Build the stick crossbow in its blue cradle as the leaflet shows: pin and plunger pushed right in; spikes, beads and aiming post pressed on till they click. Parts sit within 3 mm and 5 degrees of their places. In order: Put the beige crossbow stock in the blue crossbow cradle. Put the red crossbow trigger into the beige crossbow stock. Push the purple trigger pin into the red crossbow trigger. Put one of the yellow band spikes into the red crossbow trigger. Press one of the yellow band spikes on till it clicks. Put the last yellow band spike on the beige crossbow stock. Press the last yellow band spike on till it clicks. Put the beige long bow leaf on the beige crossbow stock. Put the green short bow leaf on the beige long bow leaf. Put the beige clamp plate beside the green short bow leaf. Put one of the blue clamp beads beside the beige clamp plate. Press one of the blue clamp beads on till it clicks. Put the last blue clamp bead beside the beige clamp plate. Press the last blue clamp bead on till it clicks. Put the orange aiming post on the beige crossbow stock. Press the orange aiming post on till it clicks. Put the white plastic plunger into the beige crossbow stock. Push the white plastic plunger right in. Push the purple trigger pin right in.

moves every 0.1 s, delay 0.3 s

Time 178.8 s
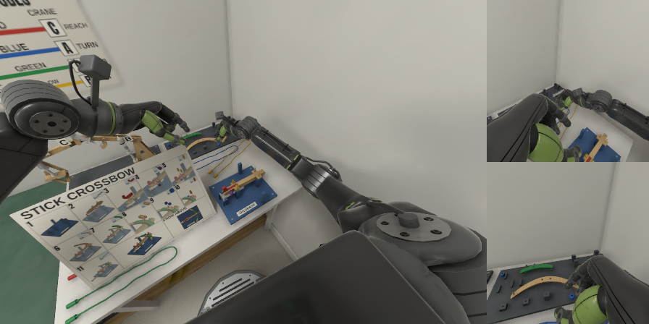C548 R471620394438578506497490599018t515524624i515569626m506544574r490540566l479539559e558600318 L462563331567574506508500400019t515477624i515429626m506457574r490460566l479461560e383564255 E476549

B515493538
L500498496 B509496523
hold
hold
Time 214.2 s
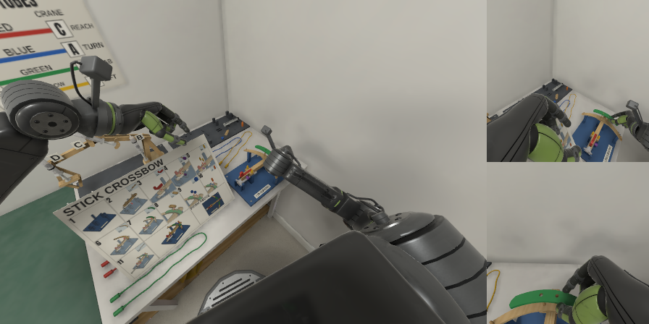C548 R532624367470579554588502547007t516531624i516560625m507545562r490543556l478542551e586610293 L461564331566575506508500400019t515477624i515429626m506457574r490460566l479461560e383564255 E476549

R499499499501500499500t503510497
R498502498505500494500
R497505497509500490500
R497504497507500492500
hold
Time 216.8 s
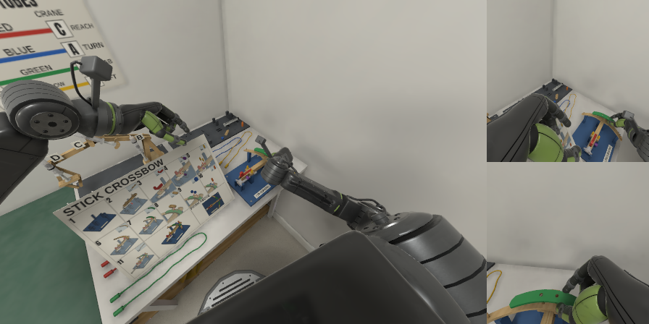C548 R532626367476578558585488552007t516531624i516560625m507545562r490543556l478542551e588610292 L461564331566575506508500400019t515477624i515429626m506457574r490460566l479461560e383564255 E476549

R499501499
R500501499
R500501499
Rt502510497
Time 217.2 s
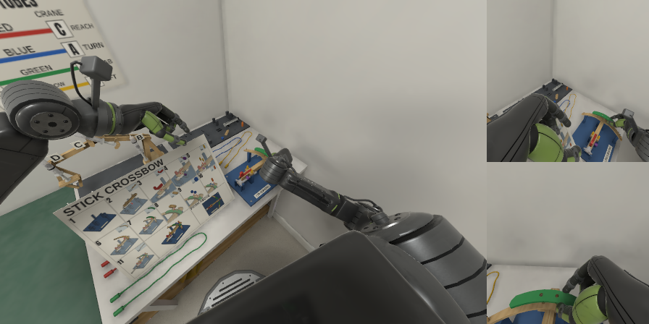C548 R532627367476578558588492548007t516531624i516560625m507545562r490543556l478542551e586611292 L461564331566575506508500400019t515477624i515429626m506457574r490460566l479461560e383564255 E476549

R500499499
hold
hold
R500502499
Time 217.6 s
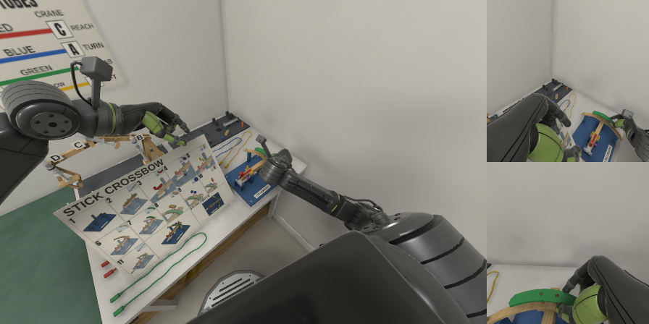C548 R532628367476578558588492548007t516531624i516560625m507545562r490543556l478542551e586611292 L461564331566575506508500400019t515477624i515429626m506457574r490460566l479461560e383564255 E476549

R500506499
R500508498
R500507498
R500506499
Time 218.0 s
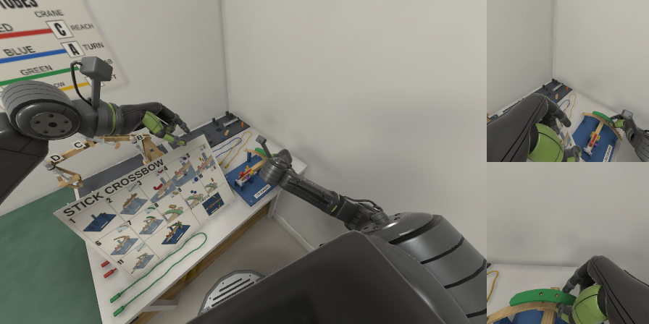C548 R532629367476578558588492548007t517531624i516560625m507545562r490543556l478542551e586611292 L461564331566575506508500400019t515477624i515429626m506457574r490460566l479461560e383564255 E476549

R500504499
R500502499
hold
hold
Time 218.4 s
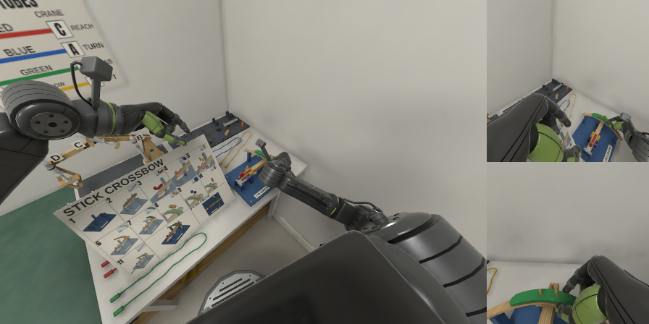C548 R532632367476578558588492548007t517531624i516560625m507545562r490543556l478542551e586612290 L461564331566575506508500400019t515477624i515429626m506457574r490460566l479461560e383564255 E476549

Rt500508498i501492497
Rt500503499i500497499
Rt500499500i500501500
Rt500497500i500503500
Rt500495500i500505500
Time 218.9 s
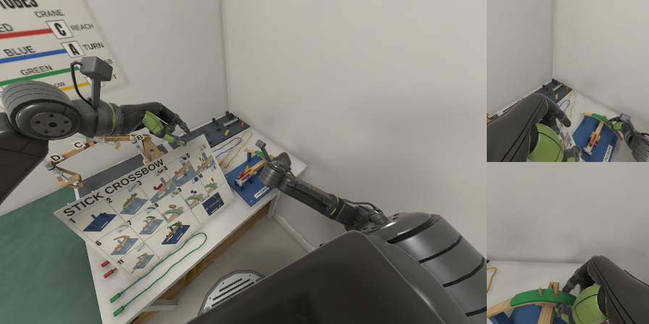C548 R532633367476578558588492548007t517531624i516560625m507545562r490543556l478542551e586612290 L461564331566575506508500400019t515477624i515429626m506457574r490460566l479461560e383564255 E476549

Rt499494500i499507500m500499505r500498503l500498504
Rt499498500i499505500m500499506l500499503
Rt499500500m500500506r500498507l501498505
Rt499501500m500500503r500500504
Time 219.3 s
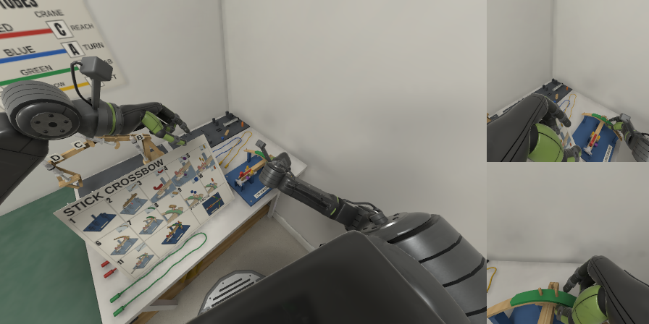C548 R532633367476578558588492548013t517526624i516565625m507545563r490543556l478542551e586612290 L461564331566575506508500400019t515477624i515429626m506457574r490460566l479461560e383564255 E476549

Rm500500502r500500503l500500502
Rm500500502r500500502l500500502
Rm500500502r500500502l501499502
R500498498m500500502r500500502l501499503
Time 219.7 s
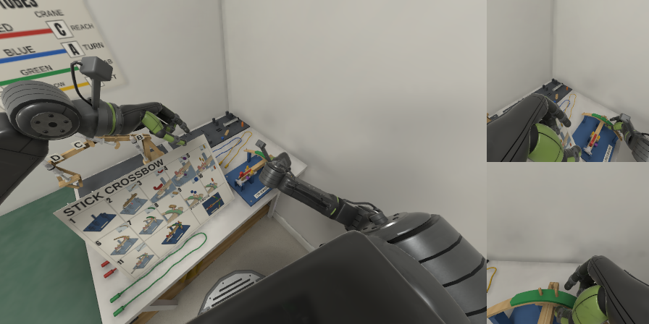C548 R532633367476578558588492548016t515525624i515569625m507544570r490541563l478540556e586612290 L461564331566575506508500400019t515477624i515429626m506457574r490460566l479461560e383564255 E476549

R500497497m500500502r500500502
R500495497m500500502
R501492496r500499501
R502489494m499500502
R503484492
R504479493499499500500m500500501e504494506
